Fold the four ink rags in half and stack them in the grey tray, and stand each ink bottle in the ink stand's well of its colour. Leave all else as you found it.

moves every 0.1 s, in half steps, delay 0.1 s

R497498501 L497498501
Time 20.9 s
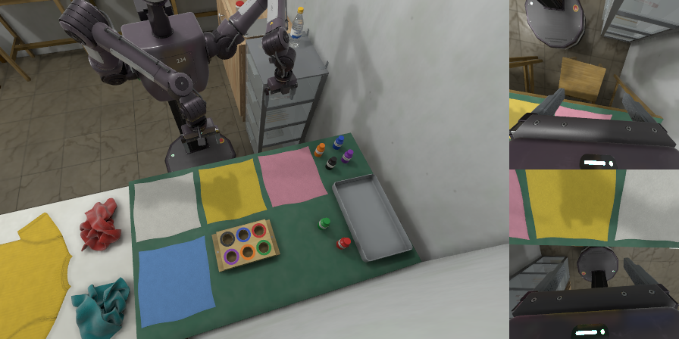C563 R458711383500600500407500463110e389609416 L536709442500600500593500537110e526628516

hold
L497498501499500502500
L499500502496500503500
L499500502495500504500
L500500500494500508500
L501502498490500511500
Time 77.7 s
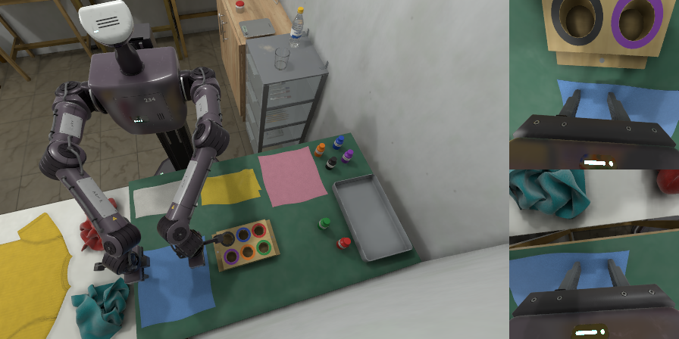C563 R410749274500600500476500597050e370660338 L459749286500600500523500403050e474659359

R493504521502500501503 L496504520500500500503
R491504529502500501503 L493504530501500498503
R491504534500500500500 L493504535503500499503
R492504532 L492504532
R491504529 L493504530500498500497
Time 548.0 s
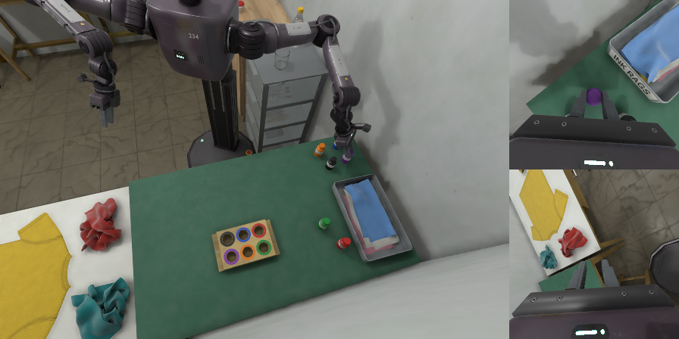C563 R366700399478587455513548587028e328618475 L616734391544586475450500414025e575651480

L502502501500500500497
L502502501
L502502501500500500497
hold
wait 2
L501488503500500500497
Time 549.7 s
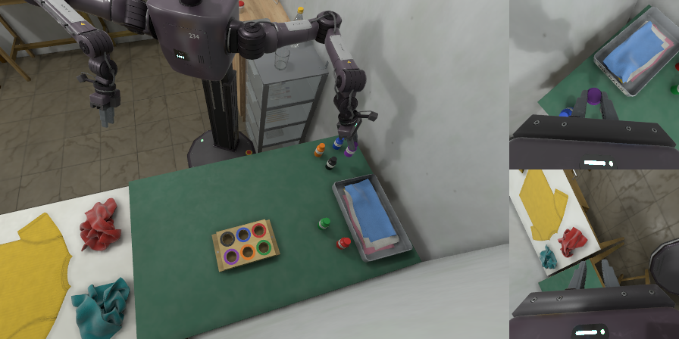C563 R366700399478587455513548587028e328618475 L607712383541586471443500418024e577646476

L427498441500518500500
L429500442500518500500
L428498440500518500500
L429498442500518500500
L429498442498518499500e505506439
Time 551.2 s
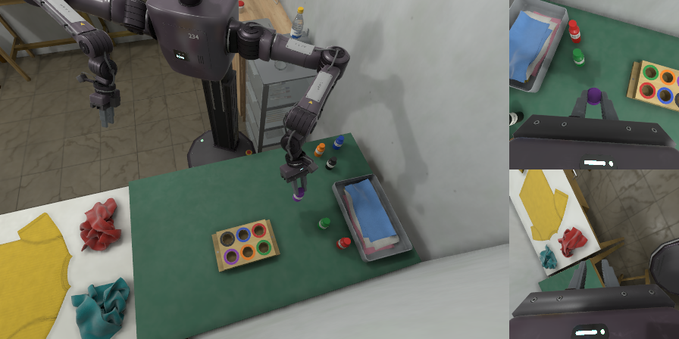C563 R366700399478587455513548587028e328618475 L547712332522586454409500458024e572647424

L427498441500520500500
L427496441500518500500
L428496444498518499500
L428498444498518499500e455498440
L428498444499518502500e451492443
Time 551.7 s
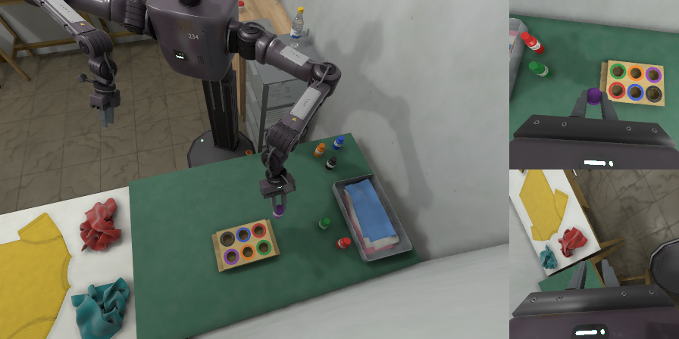C563 R366700399478587455513548587028e327618475 L527713316513587452403501475024e561648407

L429496442499518502500e447498445
L428498444498518499500
L428498444498518499500
L428498444500518500500
L428498444500518500500
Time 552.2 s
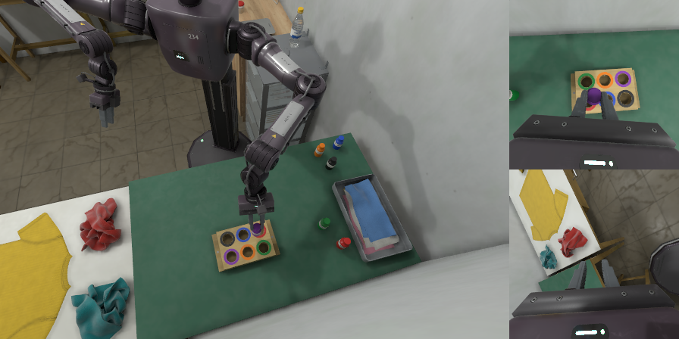C563 R366700399478587455513548587028e327618475 L507713299505587450400501492024e545648393

L428498444498518499500
L431498446498518499500
L442510456499516502500
L458524469499512502500
L481534485
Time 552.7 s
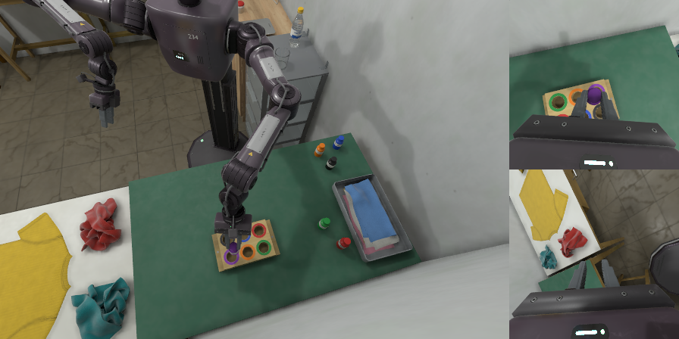C563 R366700399478587455513548587028e327618475 L489715284496587450400500508024e526649384

L495536497
L503532504
L504524505
L501510503
hold
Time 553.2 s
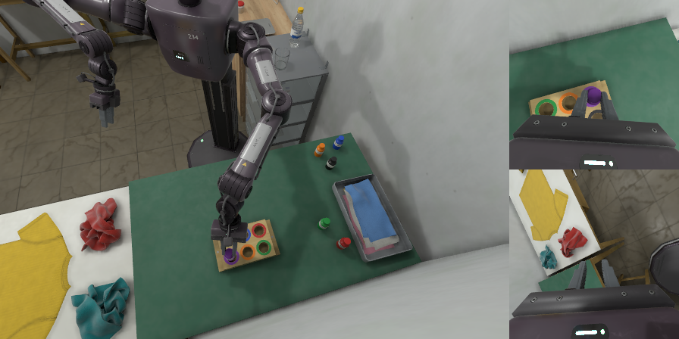C563 R366700399478587455513548587028e327618475 L488724283495586450400500509024e524652384

hold
hold
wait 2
L502496505
L503496506
hold
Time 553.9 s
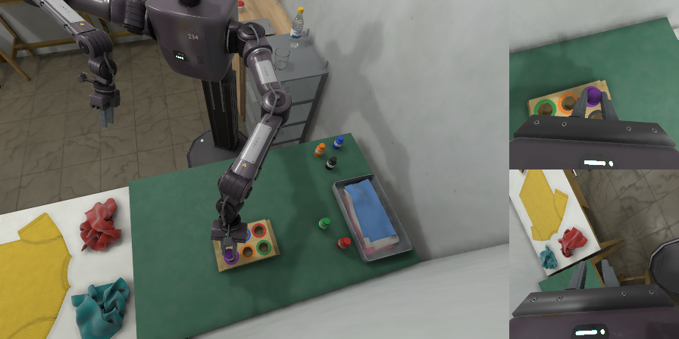C563 R366700399478587455513548587028e327618475 L487724283495586450400500509024e525652384

hold
hold
L502500501
L504502500
L504502502
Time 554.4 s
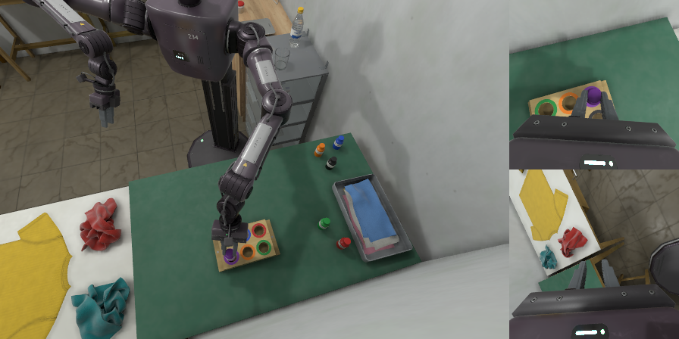C563 R366700399478587455513548587028e327618475 L488724283495586450400500510024e525653384

L501502503
L501504503
L500506504
L500508504
L501508503
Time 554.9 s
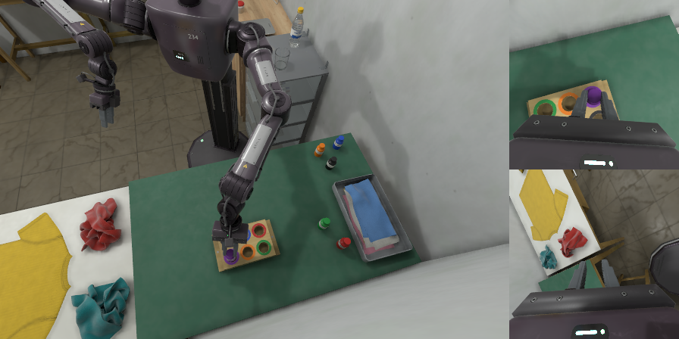C563 R366700399478587455513548587028e327618475 L488726283495586450400500509024e524654384

hold
hold
hold
L500504504
L500510504
L500514504
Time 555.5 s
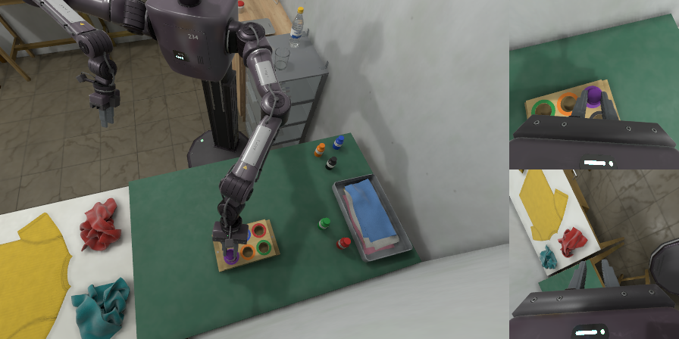C563 R366700399478587455513548587028e327618475 L488728283495586450400500509024e524655384

L501512503
L501512503
L501508503
L500506504
L500504504
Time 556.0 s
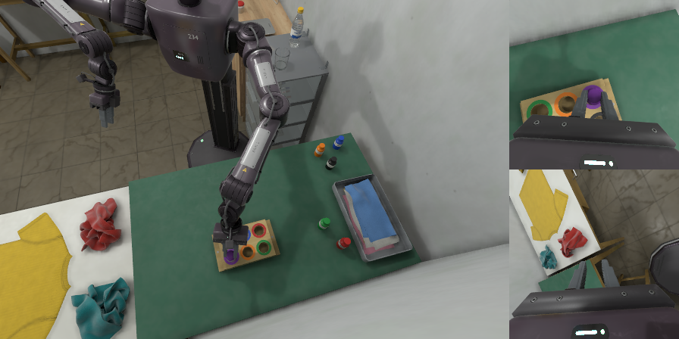C563 R366700399478587455513548587028e327618475 L488732283495586450400500509024e523656384

hold
hold
hold
L500504504501500498518
hold
hold
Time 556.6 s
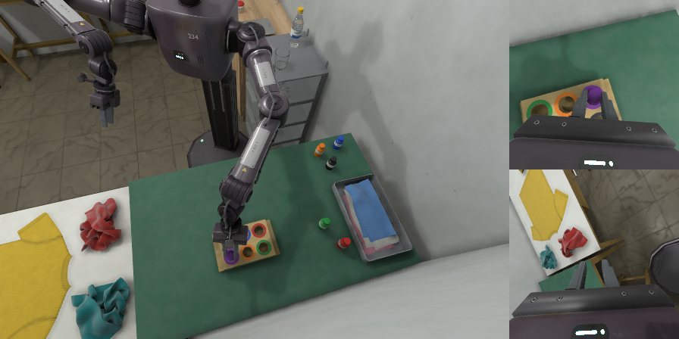C563 R366700399478587455513548587028e327618475 L488732283496586450400501509024e523656384

hold
hold
hold
hold
hold
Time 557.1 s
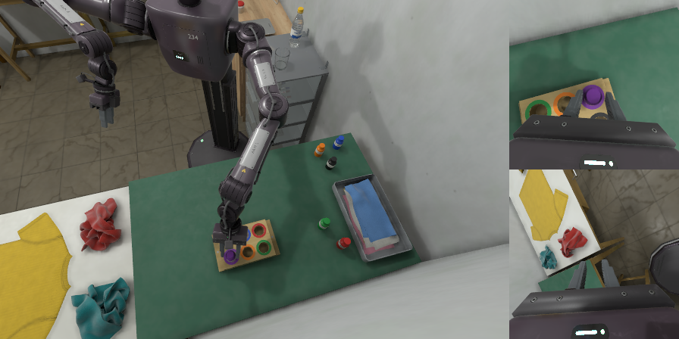C563 R366700399478587455513548587028e327618475 L488732283496586450400501509042e523656384

hold
hold
L501494503
L501488503
L503476504
L502466505
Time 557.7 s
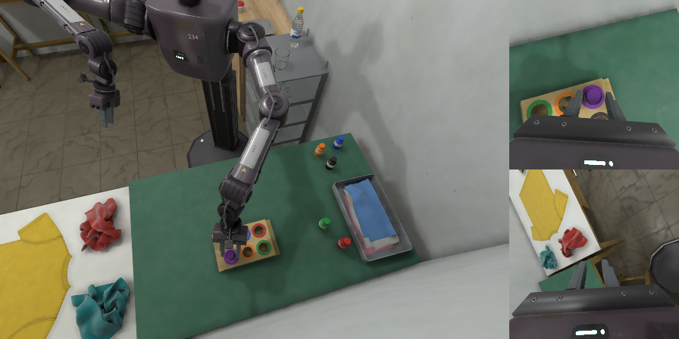C563 R366700399478587455513548587028e327618475 L488731283496587450400501509042e524655384

L500470504
L500486504
hold
hold
hold
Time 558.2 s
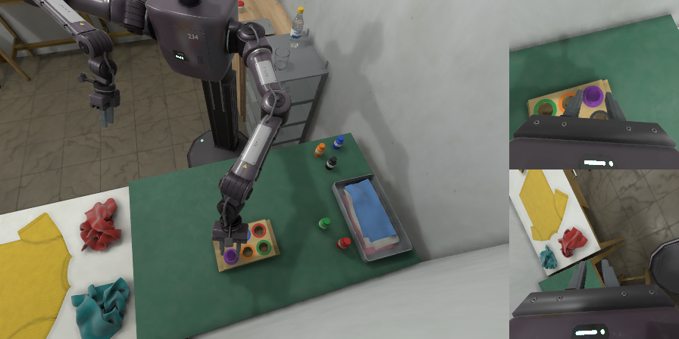C563 R366700399478587455513548587028e327618475 L488726283496587450400501509042e524654384

L501482503
L503468506
L517464524500496500500
L535468545502490501500
L553478562500484500500
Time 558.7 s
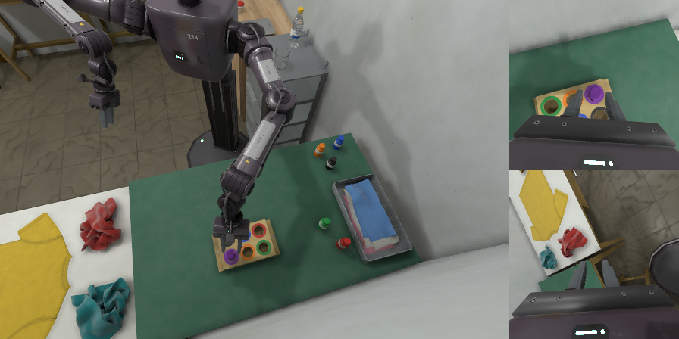C563 R366700399478587455513548587028e327618475 L492720287498587450400501506042e532651386

L563492574500480500503
L566500580502480501500e573496541
L565500579502480501500e568492543
L565502579502480501500
L565502579502480501500
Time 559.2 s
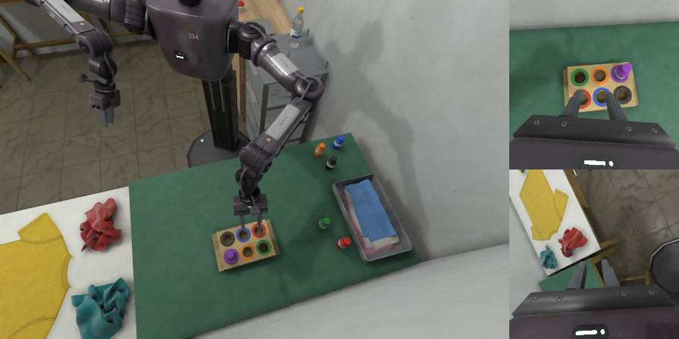C563 R366700399478587455513548587028e327618475 L510719308507587451401500487045e553650399

L565500579500480500500
L565500579500480500500
L565500579502478501500
L565500579503478499503
L563500578503480499500
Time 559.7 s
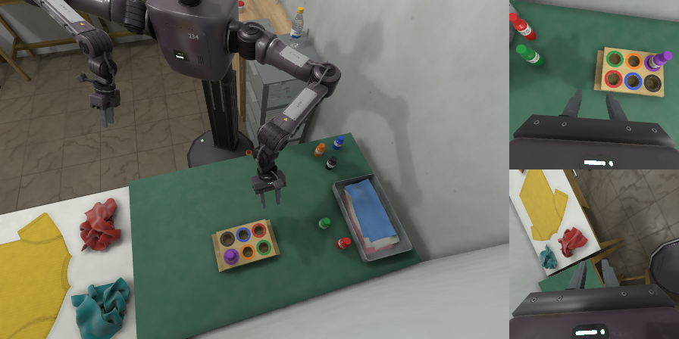C563 R366700399478587455513548587028e327618475 L528719329516587453406500467045e567649415

L563500578502480501500
L565498579500480500500
L565498579500480500500
L564500581502480501500
L562500580502480501500
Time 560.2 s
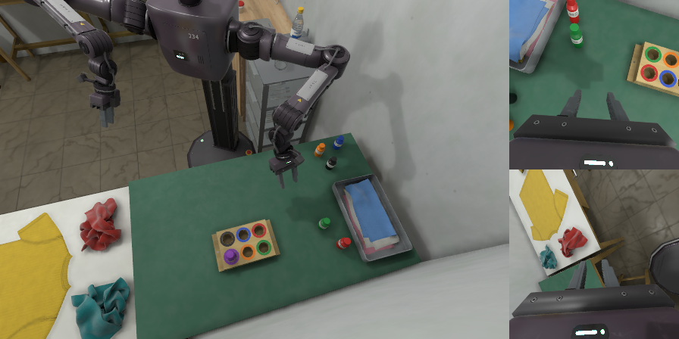C563 R366700399478587455513548587028e327618475 L546719351524587458414500450048e577646436

L563498578500480500500e518492577
L563498578500480500500e512494581
L562500580502480501503e507494581
L562500580503480499500e497492582
L562500580501480498500e495494583
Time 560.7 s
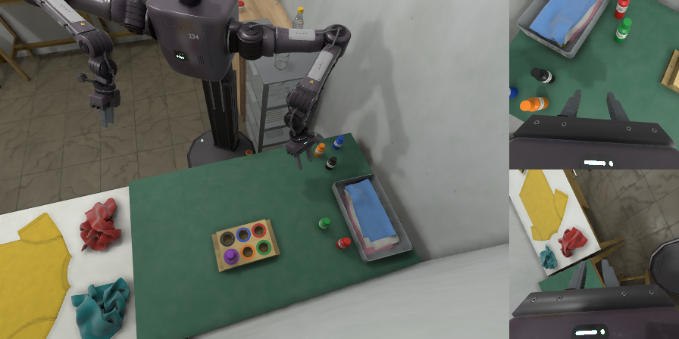C563 R366700399478587455513548587028e328618475 L564719372531588464425500434048e579644460

L564500581500480500500
L563498578502480501500
L562500580502480501500
L558506575500480500500e474492575
L551514567500482500500e478500559
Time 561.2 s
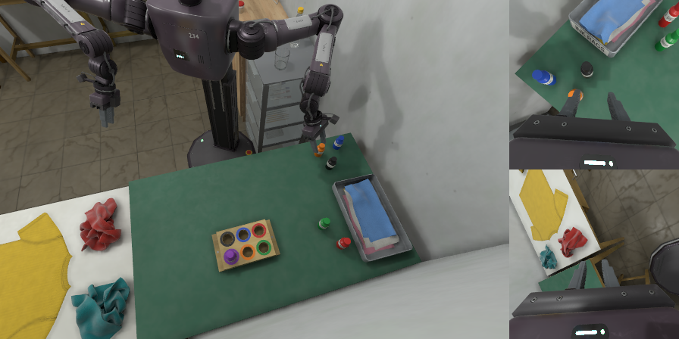C563 R366700399478587455513548587028e328618475 L581720394537588471439500421051e574641483

L534524543500488500500e488502532
L515532519e494500511
L503530506e501502498
L499522502e503504495
L499510502e505504494
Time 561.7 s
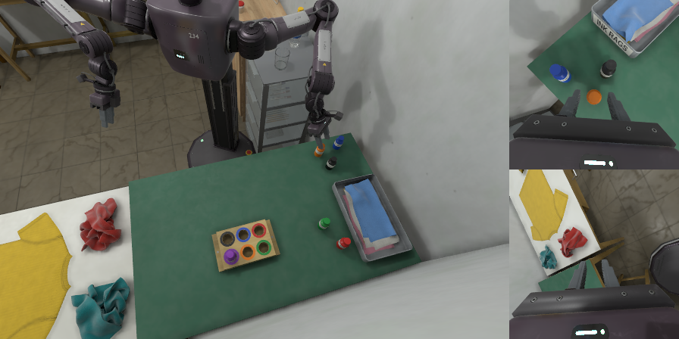C563 R366700399478587455513548587028e328618475 L586728399539588473443500418051e572642488

hold
hold
hold
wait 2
L497500501
hold
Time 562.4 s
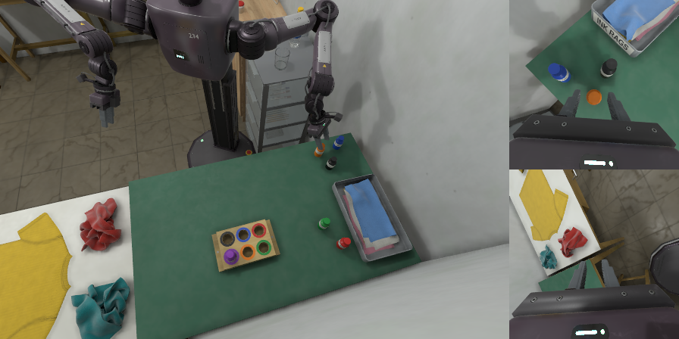C563 R366700399478587455513548587028e328618475 L586728399539588473443500418051e572642487

L497498501
hold
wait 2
L499506502
L498514504
L500520504
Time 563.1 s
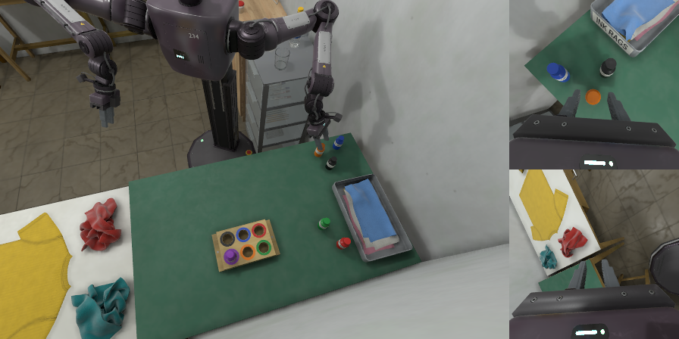C563 R366700399478587455513548587028e328618475 L585729399539588473443500418051e573642487

L501520503
L499516502
L499510502
hold
hold
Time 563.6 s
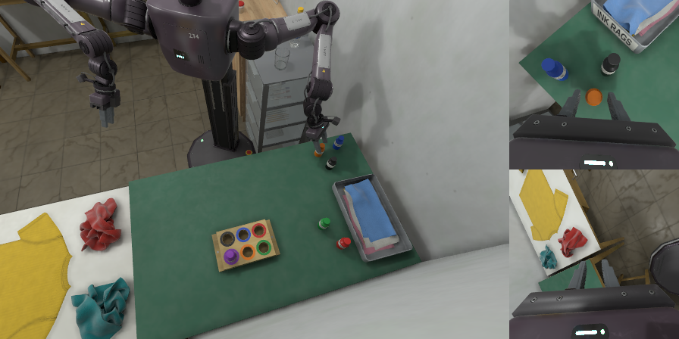C563 R366700399478587455513548587028e328618475 L586734399539588473443500418051e573642486

L498498504500500500497
hold
hold
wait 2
L499498502500500500497
hold
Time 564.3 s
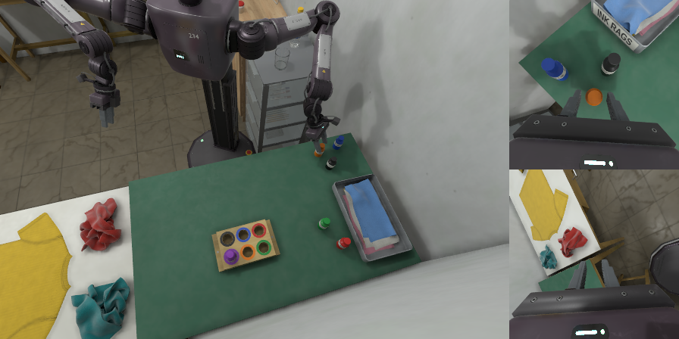C563 R366700399478587455513548587028e328618475 L586734399539588473443500418045e573642486

L499498502500500500497
hold
L499498502500500500497
hold
L499498502500500500497
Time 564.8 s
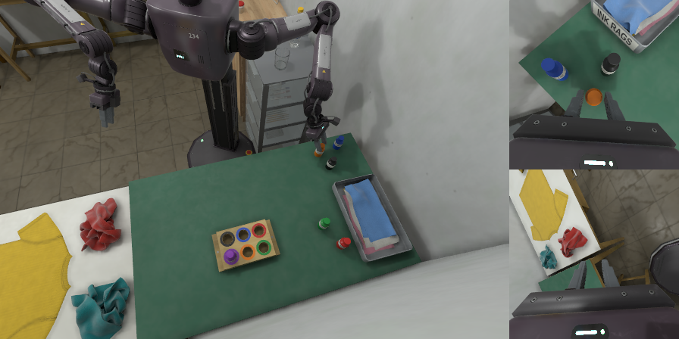C563 R366700399478587455513548587028e328618475 L586734399539588473443500418039e573642485

hold
L499498502498500499497
hold
L498500504500500500497
hold
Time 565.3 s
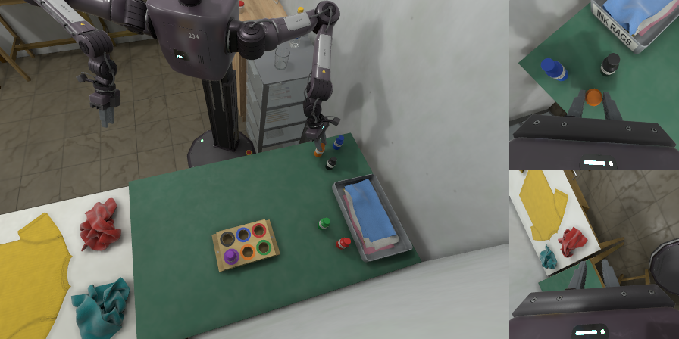C563 R366700399478587455513548587028e328618475 L586734399539588473443500418030e573642486

L499498502500500500497
hold
L499498502500500500497
hold
L498498504500500500497
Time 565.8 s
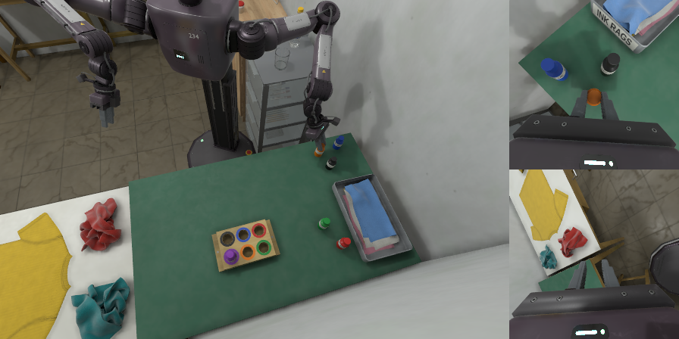C563 R366700399478587455513548587028e328618475 L585734399539588473443500418024e573642485

hold
hold
L501498503
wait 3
L499484502
L499468502e495502509
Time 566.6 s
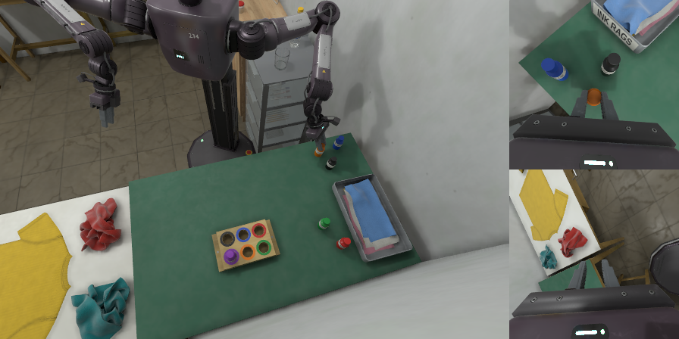C563 R366700399478587455513548587028e328618475 L586733399539588473443500418024e573642486

L498450504e493502514
L496438500
L485440485500504500500
L473452465500510500500
L460472443501514498500
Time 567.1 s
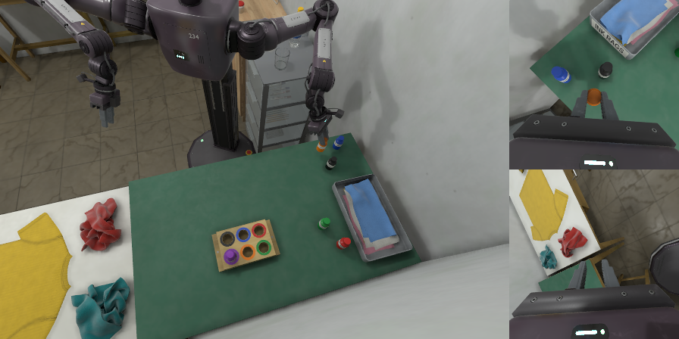C563 R366700399478586455513548587028e328618475 L583719397538588472441500419024e573641485

L450492428500518500500e527488419
L443500423500520500500
L442500425500518500500
L442498425498518499500
L444498426498520499500
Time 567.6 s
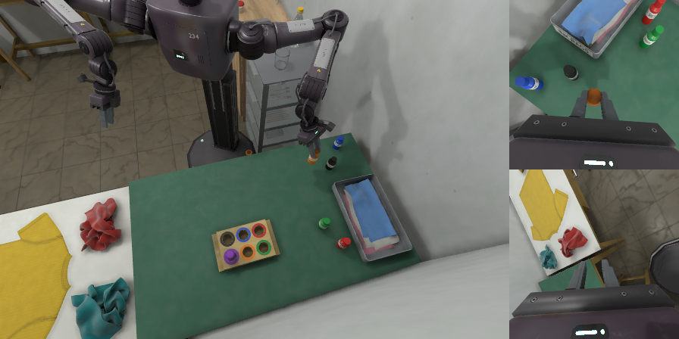C563 R366700399478587455513548587028e328618475 L569718376533588467428500430024e579641462

L444496426500520500500
L443498427500518500500
L442498425498518499500
L442498425498520499500
L443498427500520500500
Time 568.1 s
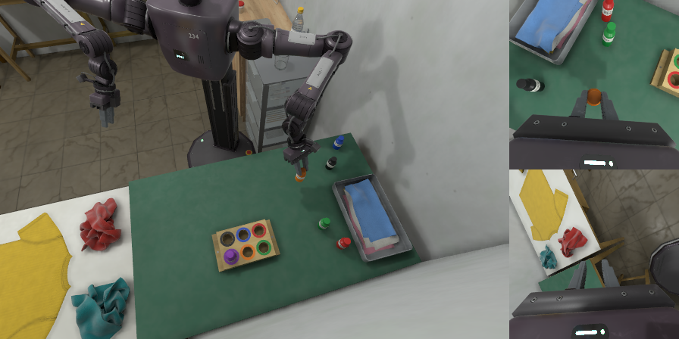C563 R366700399478587455513548587028e328618475 L554718354527588461417501445024e577645439

L443496427500520500500
L442496425499520502500
L442498425499518502500
L443498427498518499500e466506428
L443496427498520499500e460502434
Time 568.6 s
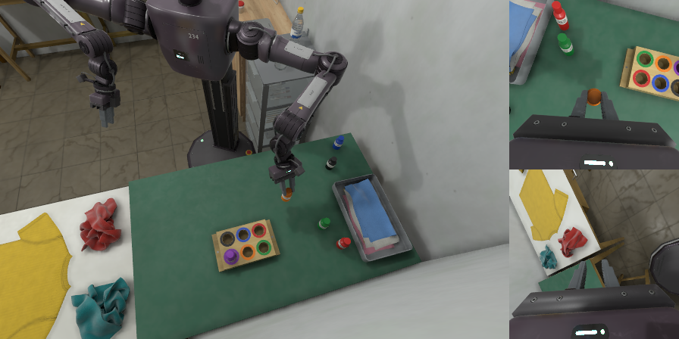C563 R366700399478587455513548587028e328618475 L538718333518588457408500461024e569649419

L442494425498520499500
L443500427500518500500
L444498426498518499500
L443496427498520499500
L443496427499520502500
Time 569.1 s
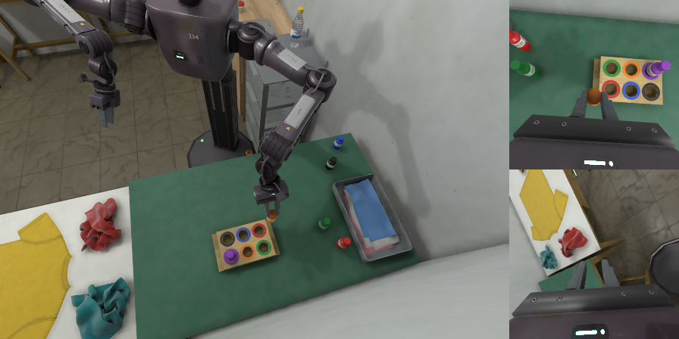C563 R366700399478587455513548587028e327618475 L522718312511588454402501478024e556651402

L443496427499518502500
L442496426498518499500
L444498430498518499500
L453506439498516499500
L465514455498512499500
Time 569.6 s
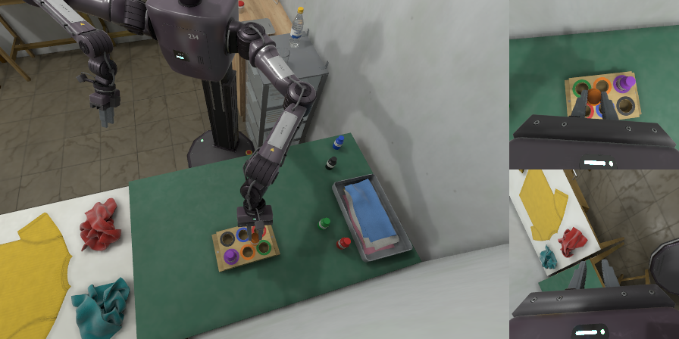C563 R366700399478587455513548587028e327618475 L507719291502588453400501496024e538652389

L481520476499508502500
L496518495
L503510504
L502502505
hold
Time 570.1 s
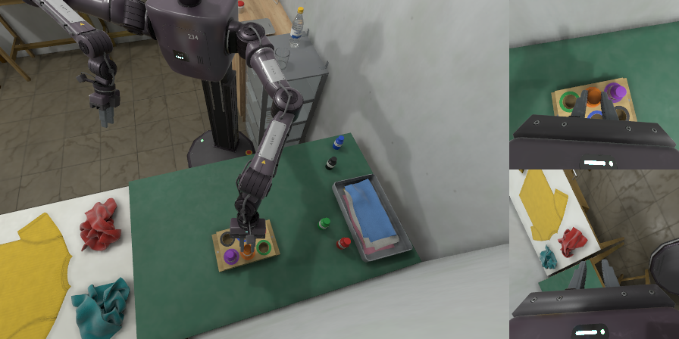C563 R366700399478587455513548587028e327618475 L503723286500588453400500501024e533653387

hold
hold
hold
hold
L502496505
hold
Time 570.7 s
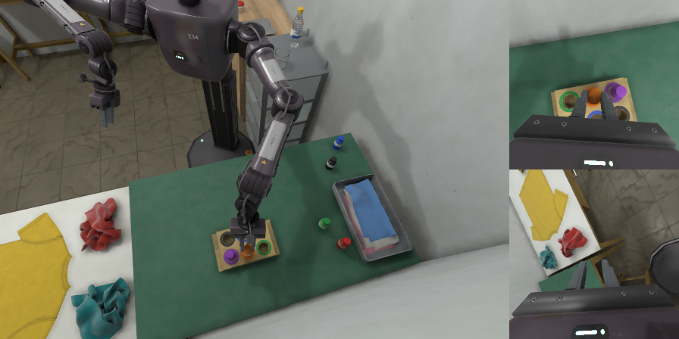C563 R366700399478587455513548587028e327618475 L503723286500588453400500501024e534653387

hold
L498498504
hold
L498500504
L501502503
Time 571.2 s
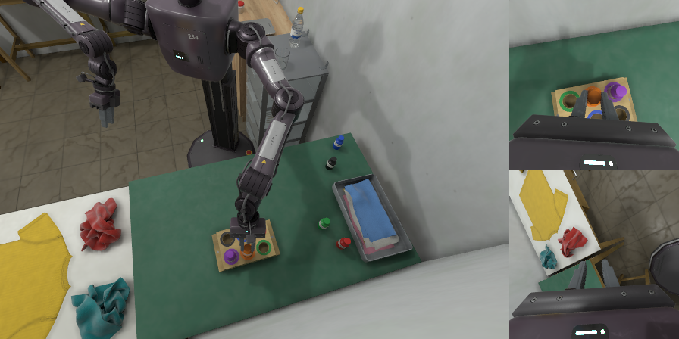C563 R366700399478587455513548587028e327618475 L503723286500588453400500501024e534653387

L501506503
L500508504
L500508504
L501510503
L501512503
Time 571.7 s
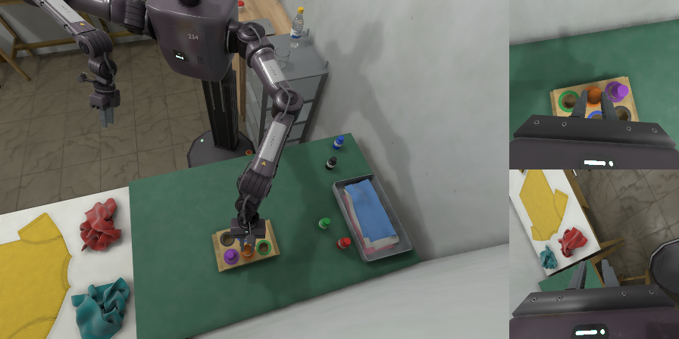C563 R366700399478587455513548587028e327618475 L503726286500588453400500501024e533655387

L498514504
L498516504
L500516504
L501512503
L501506503
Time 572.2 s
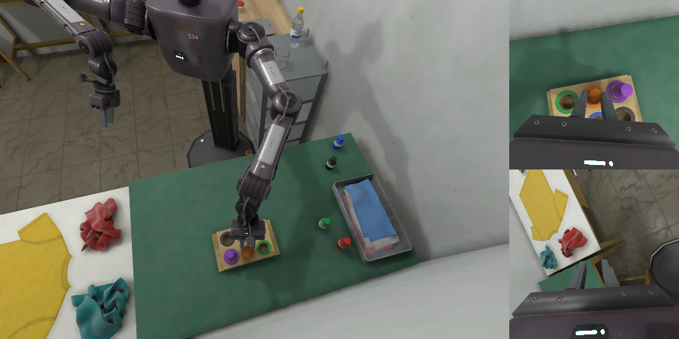C563 R366700399478587455513548587028e327618475 L503731286500588453400500501024e533656387

L500502504
L500500504
hold
hold
L500500504501500498518
hold
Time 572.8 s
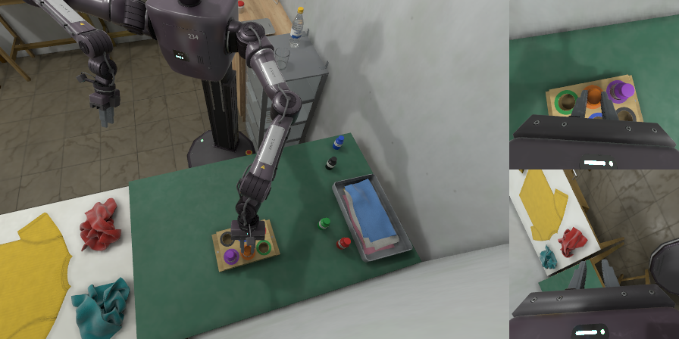C563 R366700399478587455513548587028e327618475 L503731286500588453400500501024e533657387

hold
L501500503
hold
hold
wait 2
L500492504
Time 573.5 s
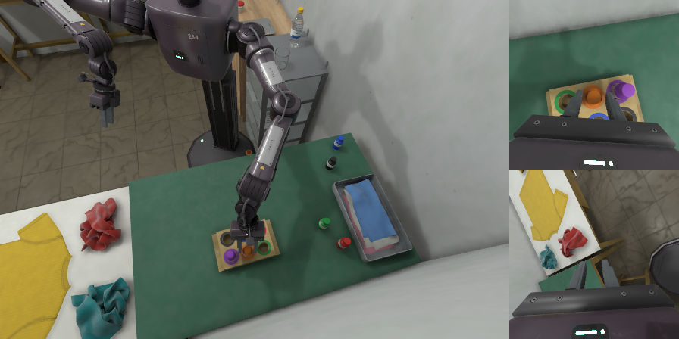C563 R366700399478587455513548587028e327618475 L503732286500588453400501501042e532657387

L501486503
L499476502
L498466504
L500470504
hold
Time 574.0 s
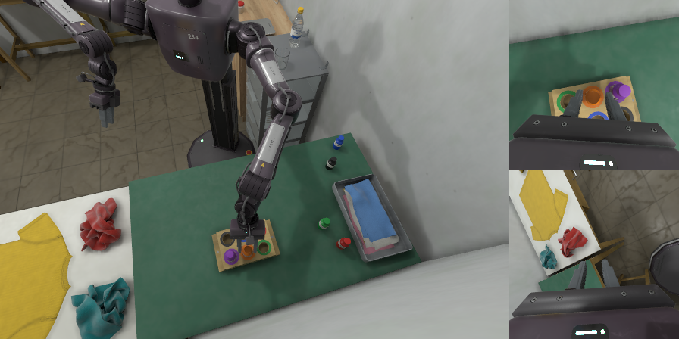C563 R366700399478587455513548587028e327618475 L503726286500588453400501501042e533654387

L501494503
hold
L499498502
hold
hold
